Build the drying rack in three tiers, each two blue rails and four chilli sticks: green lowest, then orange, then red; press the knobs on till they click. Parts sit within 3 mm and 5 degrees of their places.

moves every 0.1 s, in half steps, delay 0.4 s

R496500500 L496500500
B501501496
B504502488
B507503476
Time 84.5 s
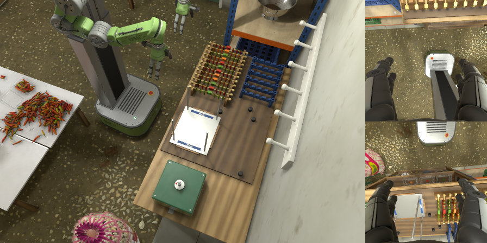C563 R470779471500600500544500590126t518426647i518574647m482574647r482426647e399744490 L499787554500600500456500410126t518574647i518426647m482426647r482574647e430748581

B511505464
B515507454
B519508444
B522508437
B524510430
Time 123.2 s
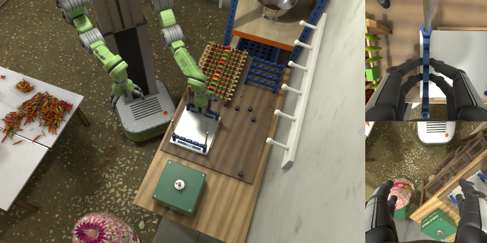C563 R432779421500600500593500538126t518426647i518574647m482574647r482426647e393744481 L527823432519598493462501408007t518511646i518488646m482488646r482512646e484764508

L498458506502460506500
L500470512502438510500t500501500i500499500m500499500
L501478522502422512500t500501500m500499500r500501500
L501486528500416514500t500501500i500499500m500499500
L503490530498416514500t500501500
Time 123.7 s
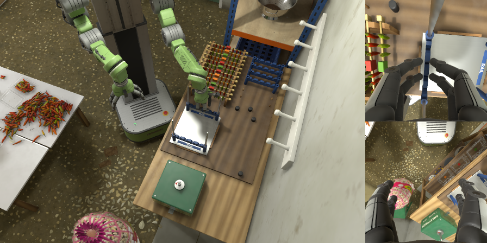C563 R432779421500600500593500538126t518426647i518574647m482574647r482426647e393744481 L527813433519598495471501404013t518515647i518485647m482486646r482515646e485762507

L505494532496416512500
L505496532494416510500
L507496532492416510500
L511496530490416508500
L513498530488416506500
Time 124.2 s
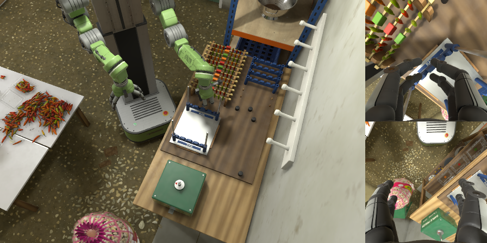C563 R432779421500600500593500538126t518426647i518574647m482574647r482426647e393744481 L527809439507600504544500410016t518516647i518484647m482484646r482516646e488760504

L513498530488416506500
L513500528488416504500
L515500526488414500500
L515502526488414498500
L515502526488416496500
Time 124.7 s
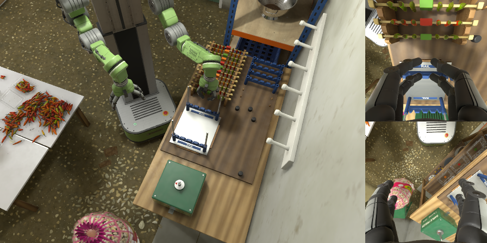C563 R432779421500600500593500538126t518426647i518574647m482574647r482426647e393744481 L530808446499600497592500462016t518516647i518484647m482484646r482516646e489764511

L515504526488416494500
L515506524488416492500
L513506524490416492500
L511508522492422490500
L508514514496444492500
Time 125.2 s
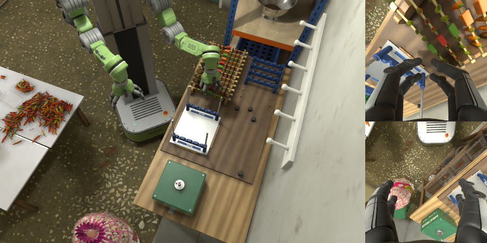C563 R432779421500600500593500538126t518426647i518574647m482574647r482426647e393744481 L534809453506599486592500540016t518516647i518484647m482484646r482516646e485771520

L504518506498466496500
L502512504498484498500
hold
L498500502
hold
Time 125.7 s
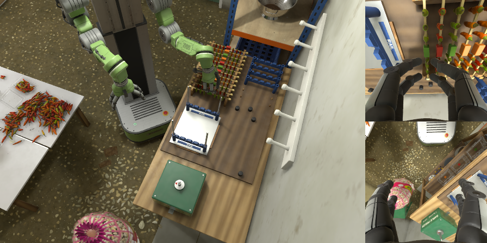C563 R432779421500600500593500538126t518426647i518574647m482574647r482426647e393744481 L539812459525596489541500591016t518516647i518484647m482484646r482516646e480775525

L498502502
L496516502
L494530502
L494534502
L498530502
L500518502
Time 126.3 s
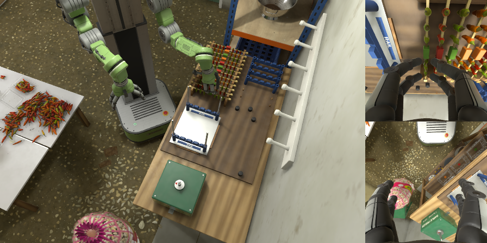C563 R432779421500600500593500538126t518426647i518574647m482574647r482426647e393744481 L539814459526596490537500593016t518516647i518484647m482484646r482516646e480775526

hold
hold
L498498502
hold
Lt500497500i500503500m500502500r500498500
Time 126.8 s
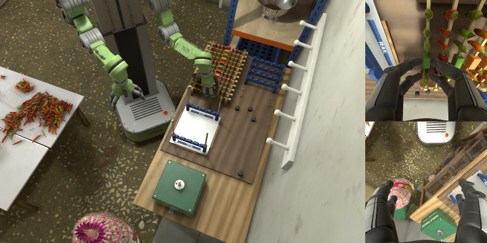C563 R432779421500600500593500538126t518426647i518574647m482574647r482426647e393744481 L538821459525596490537500593016t518516647i518484647m482484646r482516646e479776527

Lt500495500i500505500m500504500r500495500
Li500505500m500504500
Lt500498499i500504499m500503499r500497499
Lt500493496i500511495m500509496r500491496
Lt500488494i500518491m500515492r500485492
